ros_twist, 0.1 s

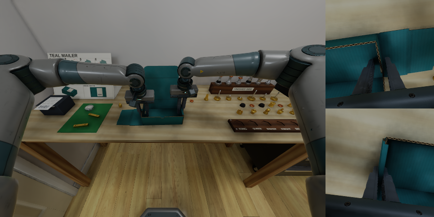R 611 -102 31, 9 0 -100, -3 100 -1, 9. L 595 105 27, 24 1 -97, -4 100 0, 28. Base. Head 0 40. Camera 141 0 451, 76 0 -65, 0 -100 0

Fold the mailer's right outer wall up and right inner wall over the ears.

right_twist: {linear: {x: 0.000, y: 0.000, z: 0.000}, angular: {x: 0.00, y: 0.00, z: 0.00}}
right_gripper: {position: 0.000}
left_twist: {linear: {x: -0.025, y: -0.004, z: 0.192}, angular: {x: 0.00, y: 0.00, z: 0.00}}
left_gripper: {position: 0.028}
cmd_vel: {linear: {x: 0.000, y: 0.000}, angular: {z: 0.00}}
head: {pan: 0.00, tilt: 0.00}
